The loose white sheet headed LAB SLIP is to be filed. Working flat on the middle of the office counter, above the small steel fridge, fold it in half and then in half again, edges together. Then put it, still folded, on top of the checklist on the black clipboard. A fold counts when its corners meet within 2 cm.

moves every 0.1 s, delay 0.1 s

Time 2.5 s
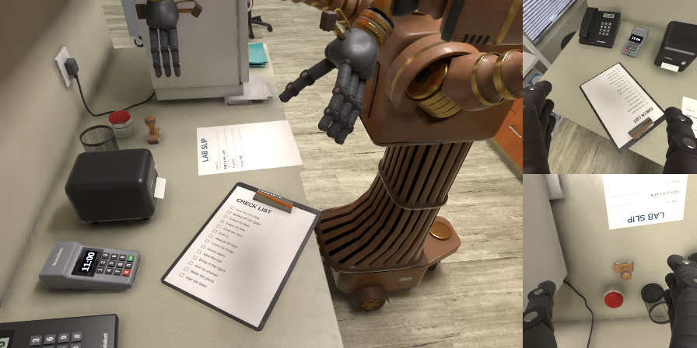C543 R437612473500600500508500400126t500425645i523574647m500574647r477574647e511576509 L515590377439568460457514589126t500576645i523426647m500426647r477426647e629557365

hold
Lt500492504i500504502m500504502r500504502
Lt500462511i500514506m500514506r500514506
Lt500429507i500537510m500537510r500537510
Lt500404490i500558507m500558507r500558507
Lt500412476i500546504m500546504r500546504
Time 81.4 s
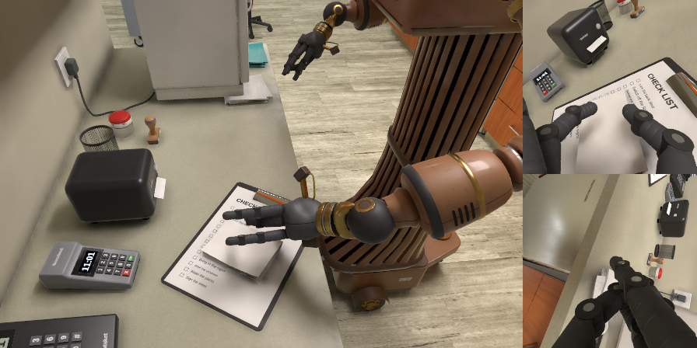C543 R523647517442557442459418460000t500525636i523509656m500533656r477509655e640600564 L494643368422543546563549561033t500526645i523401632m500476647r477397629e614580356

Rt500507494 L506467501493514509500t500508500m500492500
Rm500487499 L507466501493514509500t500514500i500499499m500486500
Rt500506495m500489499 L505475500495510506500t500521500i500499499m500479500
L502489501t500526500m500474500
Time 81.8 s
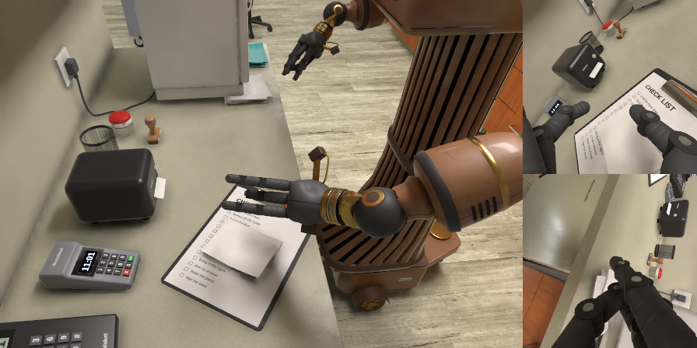C543 R523647517442557442459418460000t500524636i523509656m500533656r477509655e640600564 L496630368427540556566561543059t500538645i523399630m500462647r477397629e612564348

Rt500508493m500487498 Lt500524500m500475500
Rt500508494m500489499 Lt500519499
Rt500506495m500489499
Rt500507494m500489499
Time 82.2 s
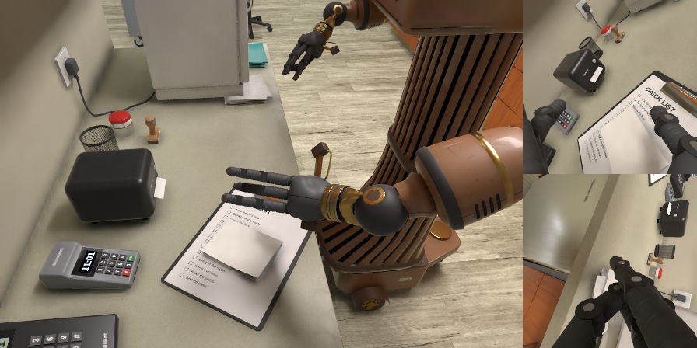C543 R523647517442557442459418460000t500525636i523509656m500533656r477509655e640600564 L496630369427539556566561543107t500563645i523399630m500438647r477397629e612563347

hold
Rt500505496
L500501499
L494506484499498499500t500501500
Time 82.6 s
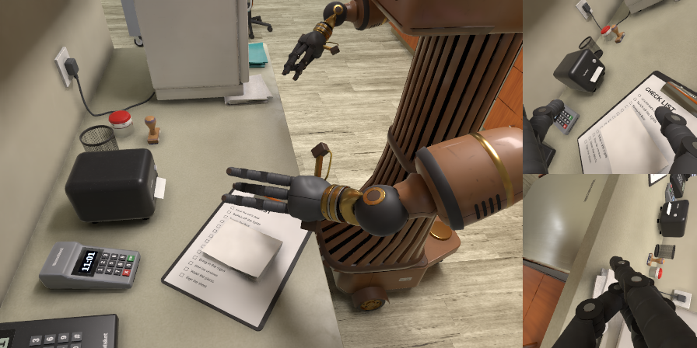C543 R523647517442557442459418460000t500525636i523509656m500533656r477509655e640600564 L496630368427539556566561543109t500564645i523399630m500437647r477397629e612564348

Rt500507494 L485513465498496497500
Rt500505495 L480517455497495496500
L480519454497495495500
R499500500 L481520458497494495500
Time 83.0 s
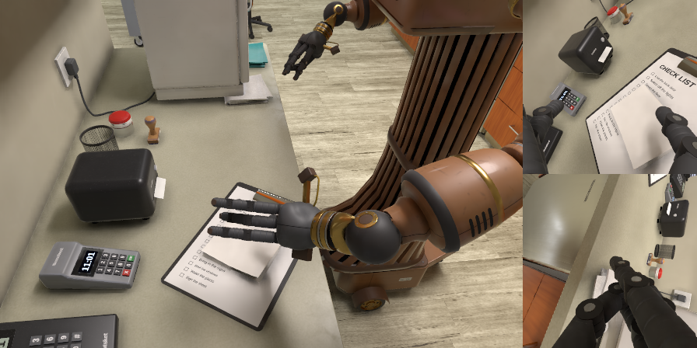C543 R523647516442557442459418460000t500525636i523509656m500533656r477509655e640600564 L487638348426546549567559545110t500565645i523399630m500437647r477397629e604578354

Rm500489500 L483520464497493495500
L488518472496493494500
L493517480496494494500
L497517489497496496500
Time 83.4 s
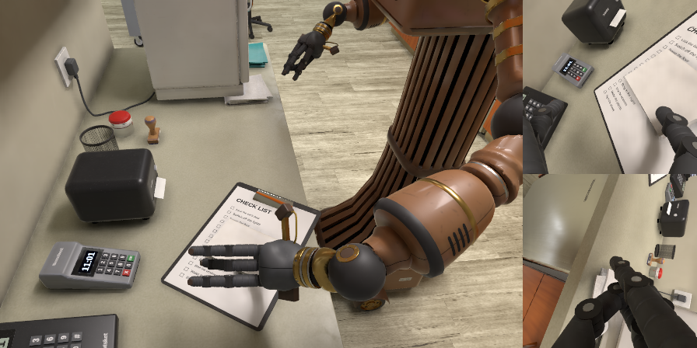C543 R523647517442557442459418460000t500525636i523509656m500533656r477509655e640600564 L483646338426553541567556548110t500565645i523399630m500437647r477397629e593585358

Rt500506495m500489499 L499516496
Rm500487498 L500515498499499500500
Rt500508494m500489499 L500515499
Rt500510492 L500514500
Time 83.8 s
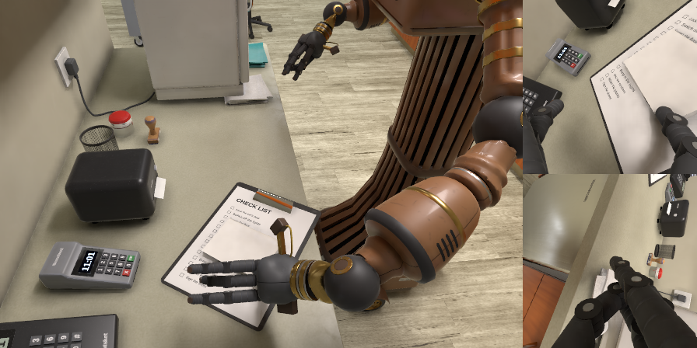C543 R523647517442557442459418460000t500525636i523509656m500532656r477509655e640600564 L482653336426554539567556549110t500565645i523399630m500437647r477397629e589589361

Rt500507494 L501513500
L501508500
Rt500506495
hold
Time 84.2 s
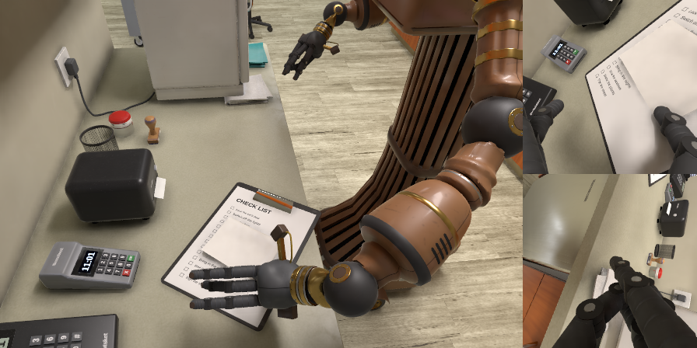C543 R523647517442557442459418460000t500526636i523509656m500534656r477509655e640600564 L483655337426555540567555549107t500562645i523399630m500437647r477397629e587590363

Rm500488499 Lt500504500
Rt500506496
Rt500506495
Rm500489498 Lt500505499
Rm500488499 L499497499t500506499
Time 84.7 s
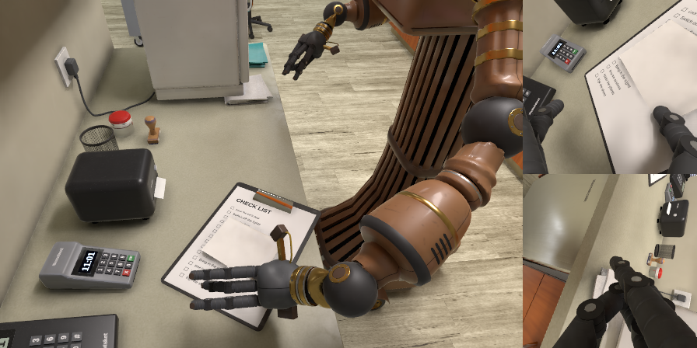C543 R523647517442557442459418460000t500526636i523509656m500534656r477509655e640600564 L483655337426555540568555549107t500562646i523399630m500437647r477397629e587590363

L499488500
L500480501t500505499
Rt500506494 L501476502t500502500m500498500
Rm500488500 L504473507499503501500t500499500
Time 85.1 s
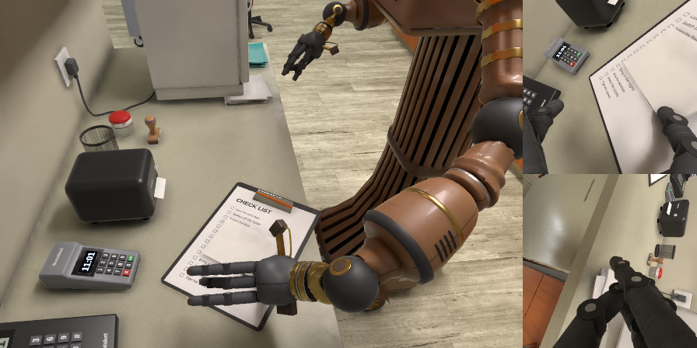C543 R523647516442557442459418460000t500526636i523509656m500534656r477509655e640600564 L482650337426555539567556549113t500567645i523399630m500437647r477397629e593586359

L507472513500505500500t500501500m500497499
L511472519500506500500
Rt500506495m500488499 L516473525500506501500t500502500m500497500
L518475526501505501500
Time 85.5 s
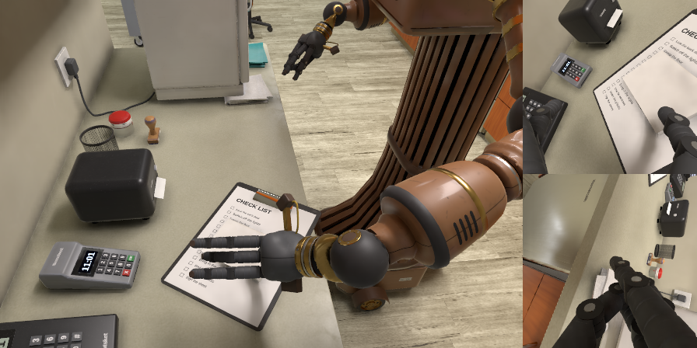C543 R523647517442557442459418460000t500526636i523509656m500534656r477509655e640600564 L486638343429555543570556544116t500568645i523399630m500434646r477397629e603574351

Rm500486498 L517479524501505500500t500501500m500498500
Rm500489499 L515481523500505500500
Rm500489499 L511487517
L505495508501501500500
